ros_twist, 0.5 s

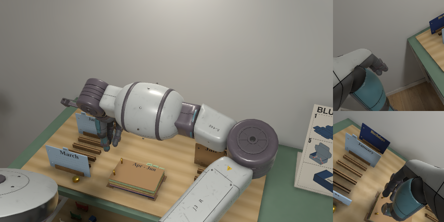R 638 -41 175, -18 2 -98, 97 -15 -18, 15, tips 21 41 154, 33 75 155, 9 76 154. L 632 493 243, 0 0 -100, -100 0 0, 119, tips 21 13 152, 30 -130 154, 6 -130 154. Base. Camera -190 -407 985, 78 16 -61, 21 -98 1

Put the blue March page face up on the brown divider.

right_twist: {linear: {x: -0.033, y: 0.183, z: -0.033}, angular: {x: -0.06, y: -0.47, z: 0.01}}
right_gripper: {position: 0.015}
right_thumb: {thumb_x: 0.000, thumb_y: 0.000, thumb_z: 0.000}
right_index: {index_x: 0.000, index_y: 0.000, index_z: 0.000}
right_middle: {middle_x: 0.000, middle_y: 0.000, middle_z: 0.000}
left_twist: {linear: {x: 0.000, y: 0.000, z: 0.000}, angular: {x: 0.00, y: 0.00, z: 0.00}}
left_gripper: {position: 0.119}
left_thumb: {thumb_x: 0.000, thumb_y: 0.000, thumb_z: 0.000}
left_index: {index_x: 0.000, index_y: 0.000, index_z: 0.000}
left_middle: {middle_x: 0.000, middle_y: 0.000, middle_z: 0.000}
cmd_vel: {linear: {x: 0.000, y: 0.000}, angular: {z: 0.000}}
